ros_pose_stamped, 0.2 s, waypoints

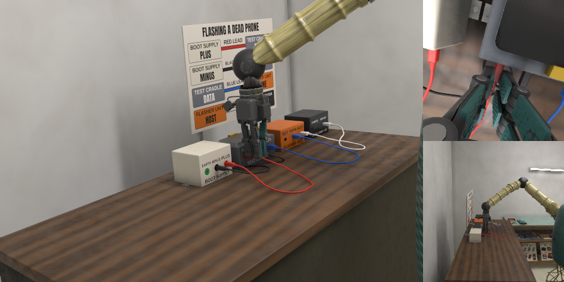R 776 -232 55, -2 0 -100, 11 -99 0, 10. Base. Camera -106 685 400, 74 -63 -24, -67 -74 -8
pose: {position: {x: 0.7761, y: -0.2318, z: 0.0552}, orientation: {x: 0.999, y: 0.053, z: -0.009, w: 0.001}}
gripper: {position: 0.0099}
base: {forward: 0.0000, left: 0.0000, turn_left: 0.000}

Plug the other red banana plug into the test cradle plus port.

pose: {position: {x: 0.7845, y: -0.2313, z: 0.0548}, orientation: {x: 0.999, y: 0.049, z: -0.007, w: 0.002}}
gripper: {position: 0.0000}
base: {forward: 0.0003, left: 0.0000, turn_left: 0.000}
